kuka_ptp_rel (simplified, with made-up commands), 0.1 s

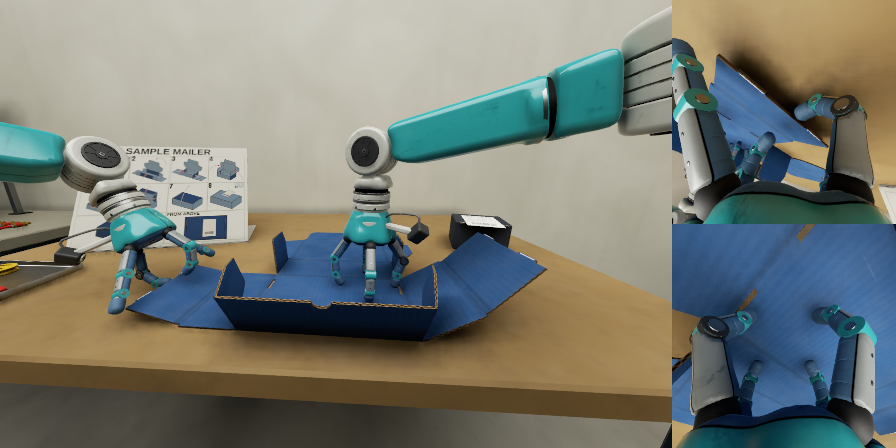R joints 89 25 -84 69 93 -78 -24, 528 -55 15, 0 1 -100, 8 100 1, 79, tips 0 -46 123, 47 0 123, 0 46 123, -47 0 123. L joints 68 63 -71 82 116 -67 -71, 517 269 22, -4 -48 -87, 8 87 -49, 33, tips 0 24 112, 96 0 109, 0 -23 111, -95 0 110. Torso joints 366. Base. Head 0 14. Camera 169 0 207, 97 0 -25, 0 -100 0

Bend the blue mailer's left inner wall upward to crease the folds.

R: GRIP(78.9)
L: PTP_REL {A1 -0.05, A2 -0.31, A3 -0.39, A4 0.14, A5 -0.82, A6 0.33, A7 0.51}
L: GRIP(33.9)
